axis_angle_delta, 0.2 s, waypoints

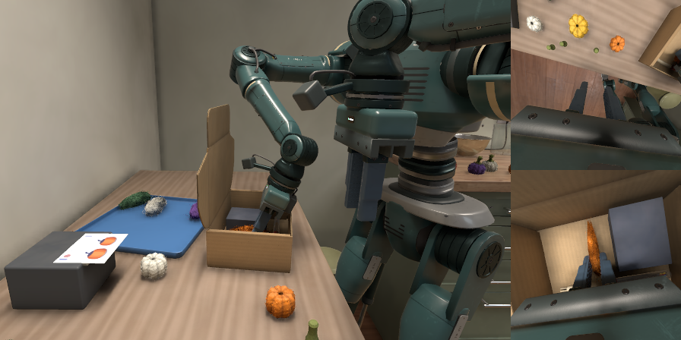R 405 -45 26, 36 -18 -91, -44 -90 0, 16. L 383 247 199, 0 -1 -100, -28 -96 1, 30. Base. Camera 641 535 337, -36 -90 -26, -93 36 2

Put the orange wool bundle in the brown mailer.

right position: 0.1 -0.1 -0.2; rotation: 0.04 0.97 0.25 0.1; gripper: 1.4
left position: 0.0 0.0 0.0; rotation: 0.03 1.00 0.03 0.1
base: 0.0 0.0 0.0
